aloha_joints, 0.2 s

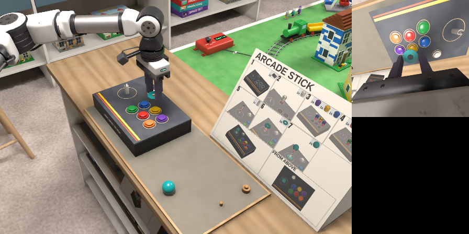R joints -44 98 85 91 82 94 140, 790 -23 143, 0 -1 -100, 14 99 -1, 39. Torso joints 580. Camera 252 -716 773, 51 57 -64, 74 -67 0
[-0.760, 1.708, 1.490, 1.581, 1.428, 1.646, 2.447, 0.35, 0.580]

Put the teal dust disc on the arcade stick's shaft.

[-0.864, 1.696, 1.474, 1.581, 1.440, 1.665, 2.549, 0.26, 0.581]
